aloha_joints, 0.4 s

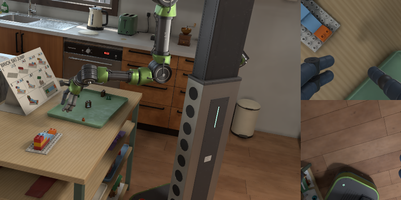R joints 67 4 89 40 -96 81, 307 -570 98, 4 -6 -100, -83 -56 0, 126, tips 0 -75 146, 12 74 147, -12 74 147. L joints 75 -10 103 48 -68 85, 270 598 125, 17 36 -92, 98 -9 15, 45, tips 0 32 146, 12 -31 147, -12 -31 147. Torso joints 771. Base. Camera -1173 1130 814, 75 -54 -38, -54 -83 12
[1.311, -0.179, 1.806, 0.829, -1.190, 1.477, 0.36, 0.000, 0.032, 0.146, 0.012, -0.031, 0.147, -0.012, -0.031, 0.147, 1.170, 0.069, 1.553, 0.701, -1.677, 1.412, 1.00, 0.000, -0.075, 0.146, 0.012, 0.074, 0.147, -0.012, 0.074, 0.147, 0.771, 0.000, 0.000, 0.000]

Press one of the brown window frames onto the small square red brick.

[1.004, -0.171, 1.838, 0.757, -1.532, 1.172, 0.36, 0.000, 0.032, 0.146, 0.012, -0.031, 0.147, -0.012, -0.031, 0.147, 1.170, 0.069, 1.553, 0.701, -1.677, 1.412, 1.00, 0.000, -0.075, 0.146, 0.012, 0.074, 0.147, -0.012, 0.074, 0.147, 0.771, 0.000, 0.000, 0.000]
